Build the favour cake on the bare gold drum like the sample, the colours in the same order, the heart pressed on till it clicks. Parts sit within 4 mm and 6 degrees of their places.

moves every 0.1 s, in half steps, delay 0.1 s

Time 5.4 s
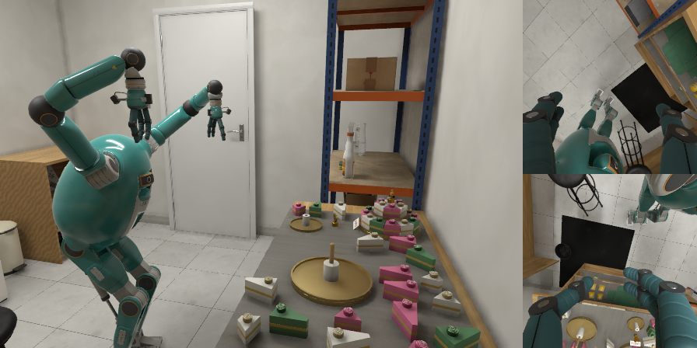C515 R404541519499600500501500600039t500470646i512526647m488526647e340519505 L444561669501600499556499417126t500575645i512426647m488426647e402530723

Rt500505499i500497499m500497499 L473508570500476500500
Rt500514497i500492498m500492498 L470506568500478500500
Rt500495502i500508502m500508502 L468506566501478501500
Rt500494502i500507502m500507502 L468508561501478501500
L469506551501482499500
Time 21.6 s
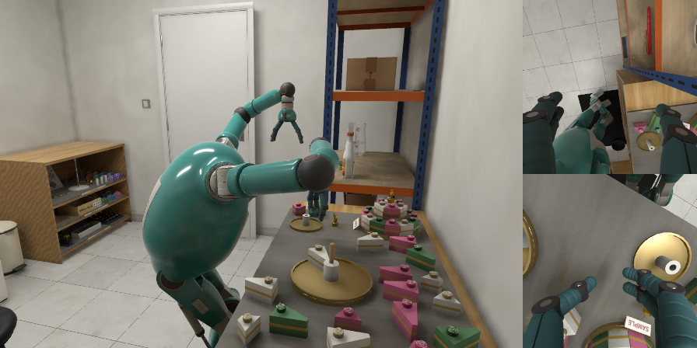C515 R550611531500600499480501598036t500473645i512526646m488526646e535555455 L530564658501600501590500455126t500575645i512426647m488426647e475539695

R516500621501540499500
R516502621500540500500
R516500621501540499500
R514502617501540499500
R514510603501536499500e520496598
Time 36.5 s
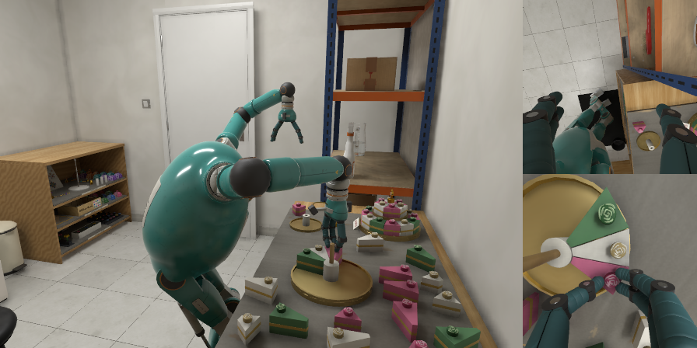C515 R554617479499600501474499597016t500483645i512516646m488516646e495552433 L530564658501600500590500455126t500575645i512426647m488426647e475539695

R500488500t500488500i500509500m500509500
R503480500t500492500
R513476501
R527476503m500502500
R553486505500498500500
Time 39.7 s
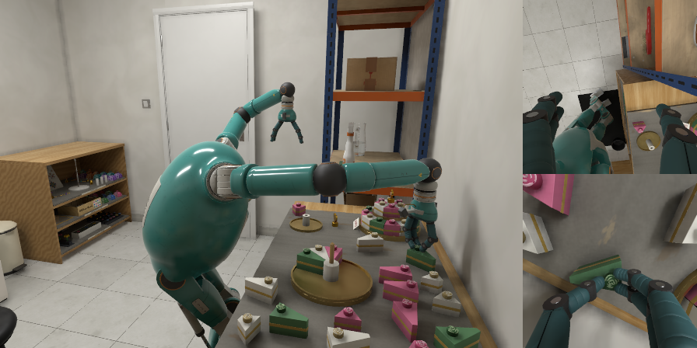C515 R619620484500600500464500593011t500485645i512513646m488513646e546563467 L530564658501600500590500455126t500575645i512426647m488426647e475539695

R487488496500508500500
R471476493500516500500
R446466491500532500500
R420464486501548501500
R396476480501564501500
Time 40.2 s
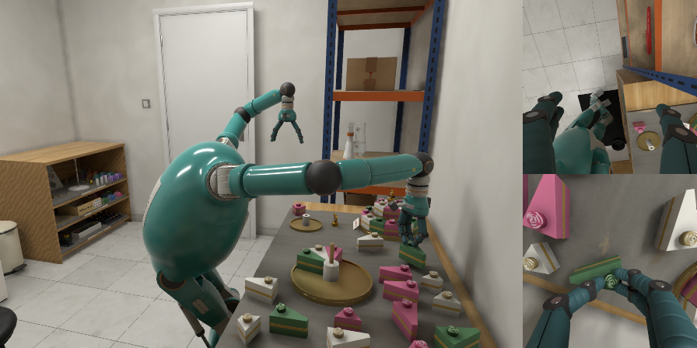C515 R610615483500600500482500598011t500485645i512513646m488513646e541560460 L530564658501600500590500455126t500575645i512426647m488426647e475539695

R379490477501574501500e404474421
R372498476501578501500
R373500478501578501500
R386502479500570503500
R407502482500558503500
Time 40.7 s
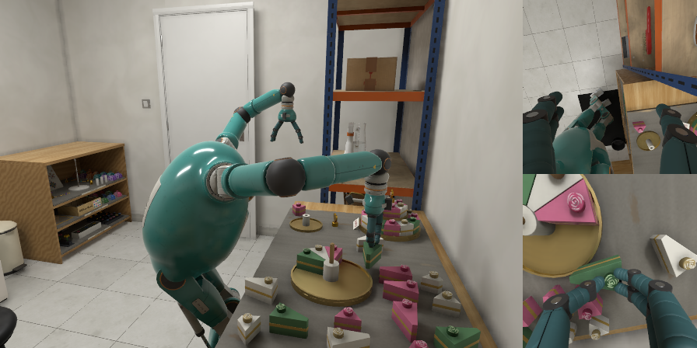C515 R578613476501600500548500588011t500485645i512513646m488513646e515554440 L530564658501600500590500455126t500575645i512426647m488426647e475539695

R436504487501540501500
R461504491501524501500
R481502496500512503500
hold
hold
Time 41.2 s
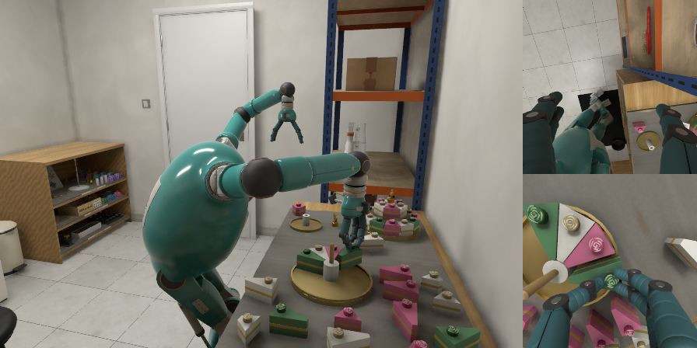C515 R565613474500600500570500571011t500485645i512513646m488513646e501553435 L530564658501600500590500455126t500575645i512426647m488426647e475539695

hold
R493504499
R487508499
R487510499
R492508500
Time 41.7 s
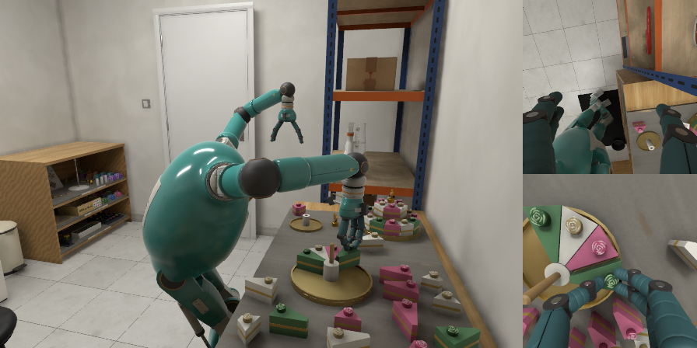C515 R564614474499600500570501572011t500485645i512513646m488513646e500553435 L530564658501600500590500455126t500575645i512426647m488426647e475539695

R497510500
R500512500
R500510500
R500508500501500499500
hold
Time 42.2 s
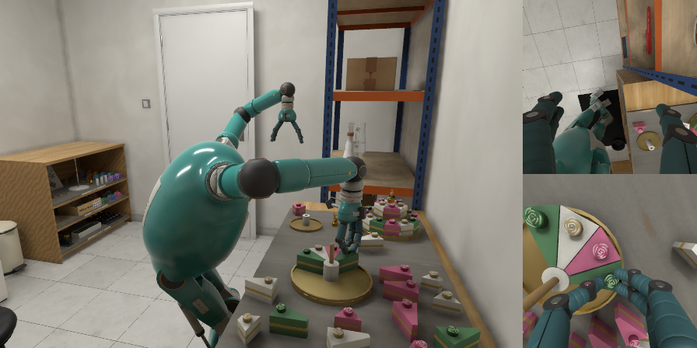C515 R563617474500600500570500572011t500485645i512513646m488513646e500553434 L530564658501600500590500455126t500575645i512426647m488426647e475539695

R500502500
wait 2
Rt500504499i500497499m500497499
R500500500t500501500i500499500m500499500
Rt500498500i500502500m500502500
Rt500497500i500503500m500503500
R500498500t500496500i500504500m500504500
R500496500t500491500i500509500m500509500
R500488500t500491500i500510500m500510500
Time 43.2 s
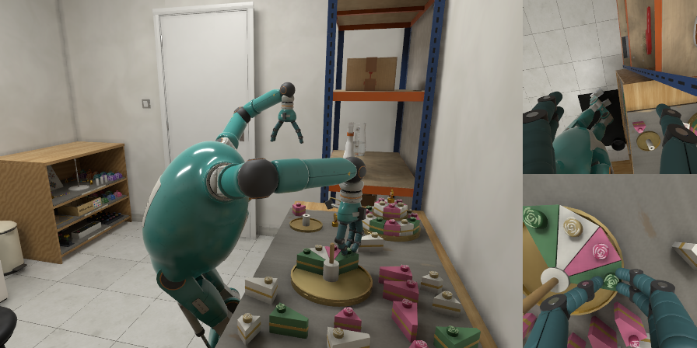C515 R563617474500600500570500572018t500481645i512517646m488517646e499553434 L530564658501600500590500455126t500575645i512426647m488426647e475539695

R501480501
R507476510
R516476518
R531484534500498500500
R546494551
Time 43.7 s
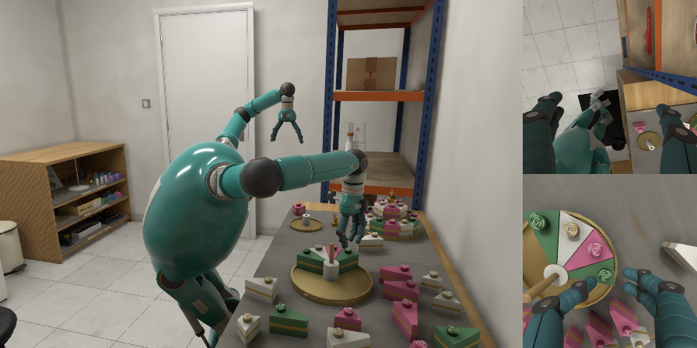C515 R565611477500600500570500572035t500473645i512526646m488526646e501553435 L530564658501600500590500455126t500575645i512426647m488426647e475539695

R560500567
R571500577500498500500e592498548
R572500581e591500555
R571500580499498499500e587500562
R562512569e573506557
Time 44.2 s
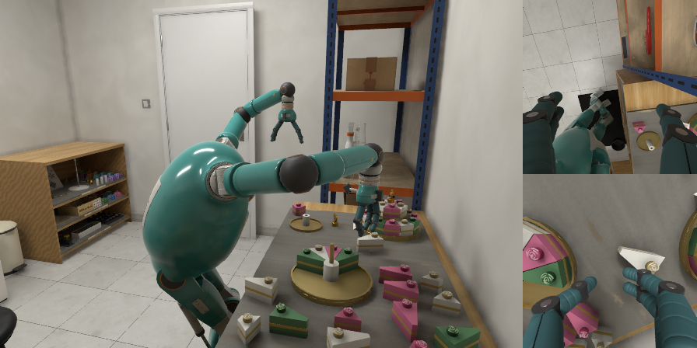C515 R583611496500600500568500573036t500473645i512526646m488526646e523553445 L530564658501600500590500455126t500575645i512426647m488426647e475539695

R553516558
R537520540501498499500
R521518525
R509510511
hold
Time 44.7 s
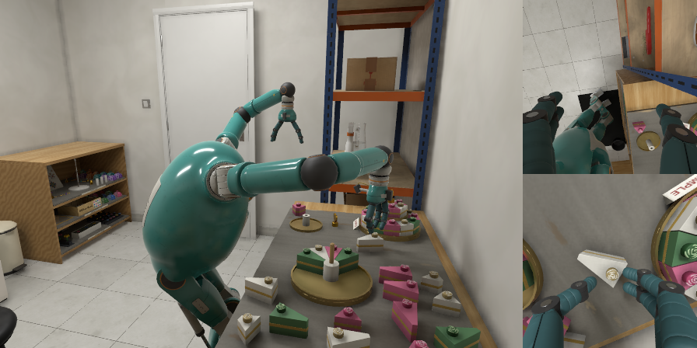C515 R593615508500600500567500574036t500473645i512526646m488526647e537556457 L530564658501600500590500455126t500575645i512426647m488426647e475539695

hold
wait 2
R500512500t500507500i500492500m500492500
R500522500t500511500i500488500m500488500
R499524499t500511500i500488500m500488500
R500516500t500505500i500497500m500496500
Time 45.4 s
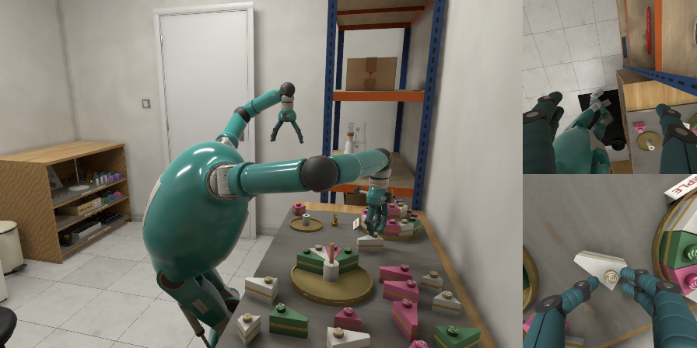C515 R593618508500600500567500574024t500479645i512520647m488520647e538557457 L530564658501600500590500455126t500575645i512426647m488426647e475539695

R500510500t500503499i500497499m500497499
R500506500t500506498i500495498m500495498
Rt500508497i500493498m500493498
Rt500507498m500494498
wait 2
Rm500494498
R500496497
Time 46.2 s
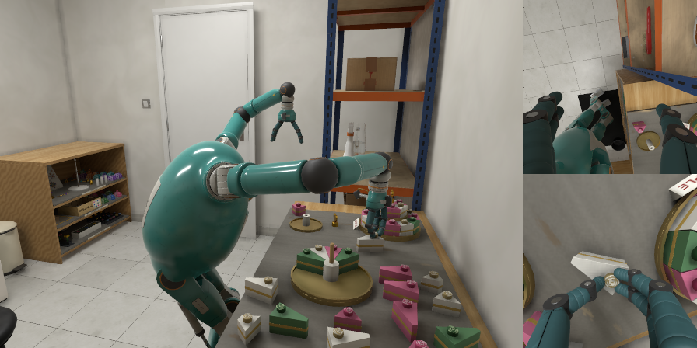C515 R593620508500600500567500574011t500485645i512513646m488514646e538557457 L530564658501600500590500455126t500575645i512426647m488426647e475539695

R499480486
R499458472
R494436448
R487422423499502501500
R475430403
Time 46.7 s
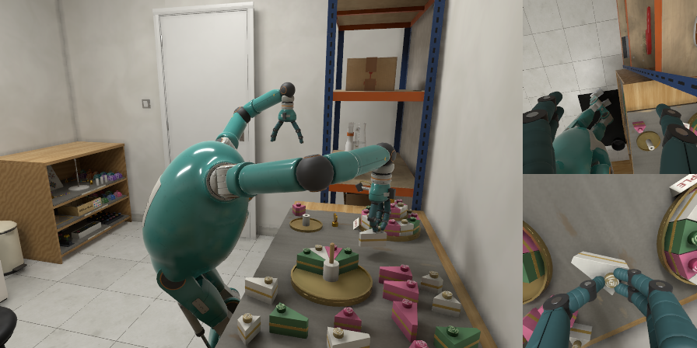C515 R592610499500600500568500574011t500485645i512513646m488513646e534555454 L530564658501600500590500455126t500575645i512426647m488426647e475539695

R462444391500502500500
R448470394500502500500
R437492400
R433508416499502501500
R438518437
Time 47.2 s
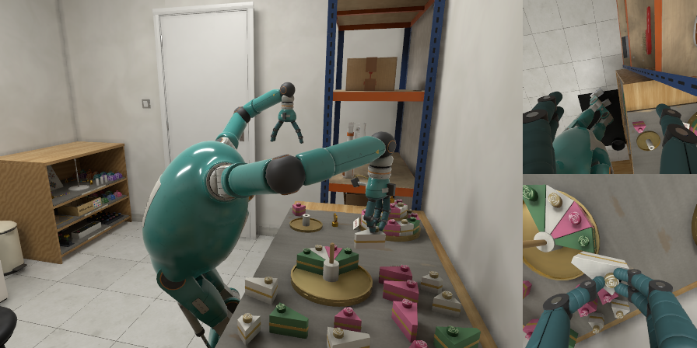C515 R580600472500600500569500573011t500485645i512513646m488513646e515553441 L530564658501600500590500455126t500575645i512426647m488426647e475539695

R455538458
R471554476
R487552488
R497540497
R500522500
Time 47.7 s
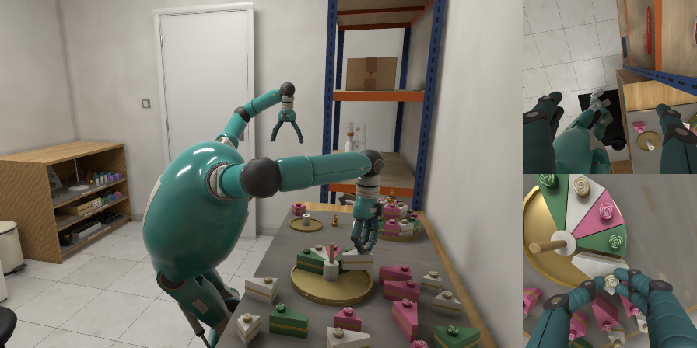C515 R571611463500600500569501572011t500485645i512513646m488513646e501553435 L530564658501600500590500455126t500575645i512426647m488426647e475539695

hold
R500500500
hold
R499500501
R494506503
R489510506501498501500
R489510506
